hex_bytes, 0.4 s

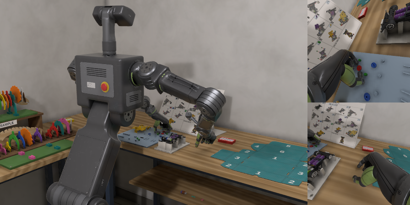R 232 617 1696, -28 86 44, 67 -15 73, 17, tips 15 24 124, 15 70 125, 7 44 74, -10 40 66, -21 39 60. L 49 666 1987, 0 100 2, -99 0 -13, 14, tips 17 -26 106, 17 -68 108, 6 -44 74, -10 -40 66, -21 -39 59. Base. Camera 664, 0 23 97, 100 0 0

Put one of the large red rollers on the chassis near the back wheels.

800800800800800800D1E8008008008008008008008008008008008008008008008047FF805800800800E6F8007DE7FC808852801800800800800800800800800800800800800
